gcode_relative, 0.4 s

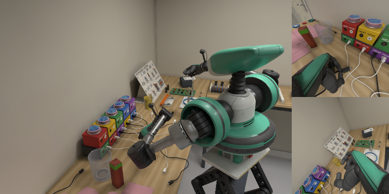R 552 -243 361, 51 72 -47, 76 -63 -16, 16, tips 17 25 107, 17 69 108, 7 44 74, -10 40 66, -21 39 60. L 456 181 90, 50 -16 -85, -1 -98 18, 0, tips 17 -37 107, 19 -52 108, 7 -46 62, -10 -43 56, -22 -42 51. Base. Camera -451 842 895, 72 -54 -43, -62 -79 -4

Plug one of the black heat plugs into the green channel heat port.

T1 G91 G1 X0.0 Y0.0 Z0.0 A0.0 B0.0 C0.0 S16.1
T2 G91 G1 X11.1 Y92.0 Z-2.0 A-2.3 B0.9 C13.2 S0.0
